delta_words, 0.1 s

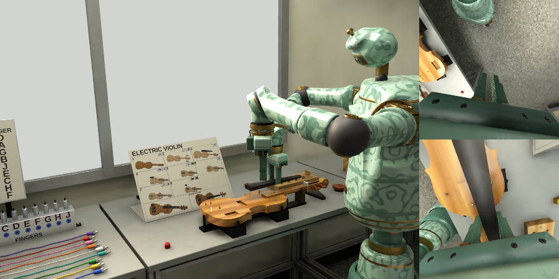R 254 564 1601, 1 100 1, -48 0 88, 33. L 140 370 1098, 1 100 0, -12 0 -99, 13. Base. Camera 684, -1 23 97, 100 3 0

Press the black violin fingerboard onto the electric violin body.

R down 3 away 1 tipaway 0 close 10 L right 0 B500500500
